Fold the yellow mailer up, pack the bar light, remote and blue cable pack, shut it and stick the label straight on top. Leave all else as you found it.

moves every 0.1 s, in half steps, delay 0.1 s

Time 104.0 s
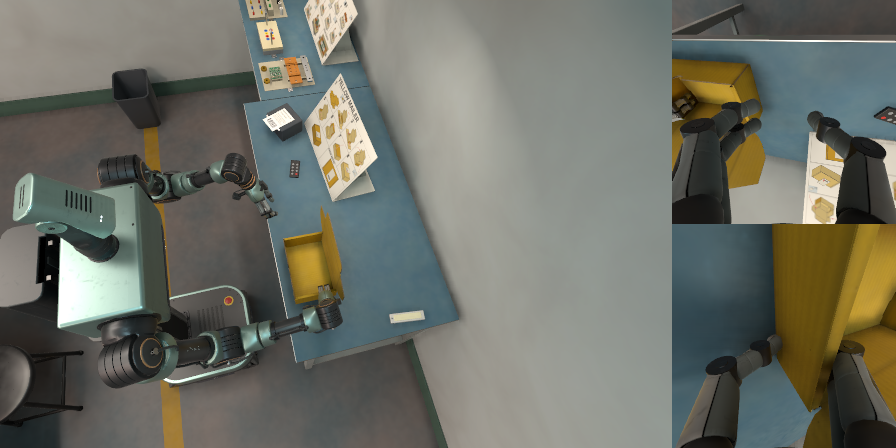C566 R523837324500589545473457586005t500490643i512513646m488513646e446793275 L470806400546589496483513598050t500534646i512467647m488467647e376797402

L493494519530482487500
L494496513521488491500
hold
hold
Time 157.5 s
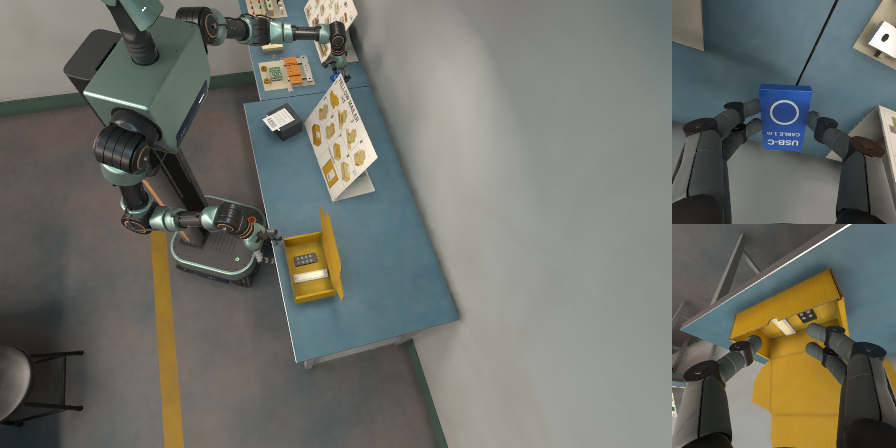C566 R475806355552585487523501597047t500467646i512532647m488532647e370782373 L531815572511599510447497585045t500532645i512469647m488470646e446749554

L433486479527528510500
L430486475527528510500
L431488469525528510500
L433490462523528511500
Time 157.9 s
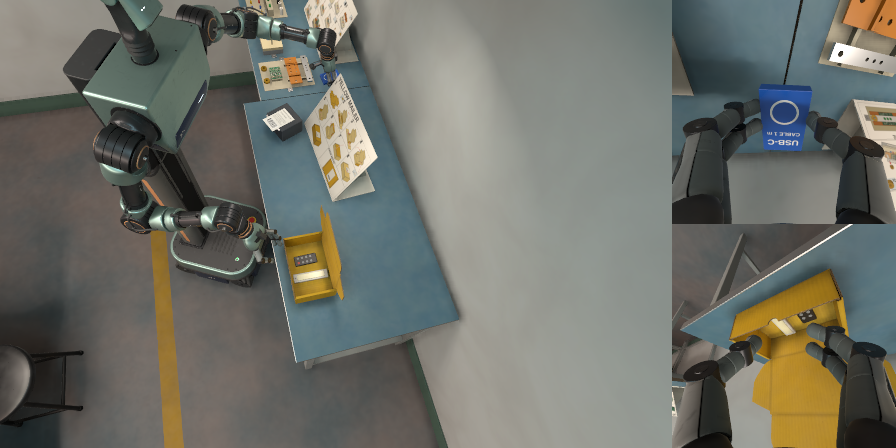C566 R475806355552585487523501597047t500467646i512532647m488532647e370782373 L517813567508596527466477591045t500532645i512469647m488470646e434746562

L427490445519528510500
L421488428514528507500
L424490415507522504500
L431494408501516504500
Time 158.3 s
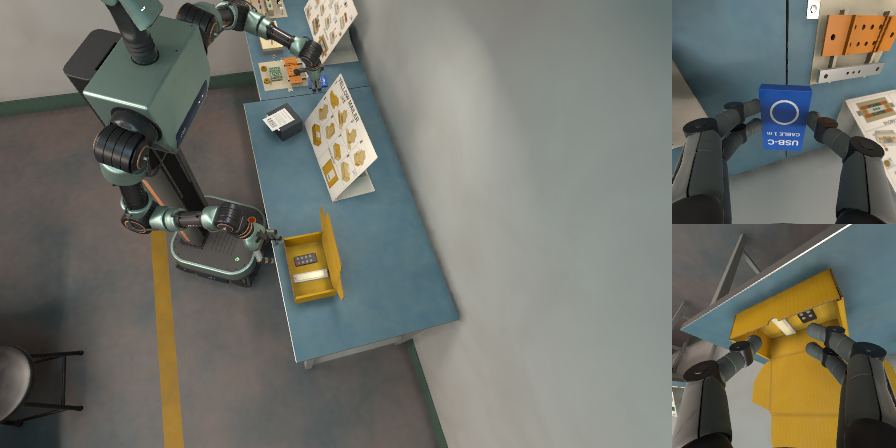C566 R475806355552585487523501597047t500467646i512532647m488532647e370782373 L504811557510593536484466593045t500532645i512469647m488470646e428742566

L441498399494510499500
L451500399487502497500
L455502396481498496500
L458502393479494497500
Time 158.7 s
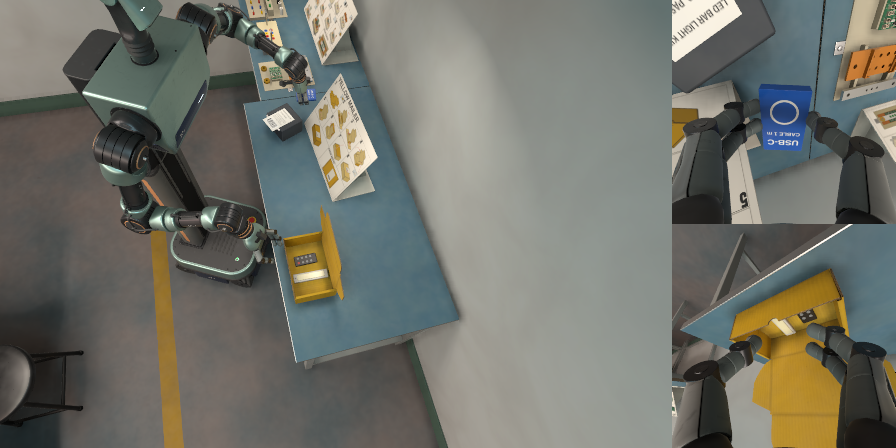C566 R475806355552585487523501597047t500467646i512532647m488532647e370782373 L492811533512595528488473596045t500532645i512469647m488470646e419751561

L462500392474490496500
L465498389472484496500
L468498392470482497500
L471498396472482496500
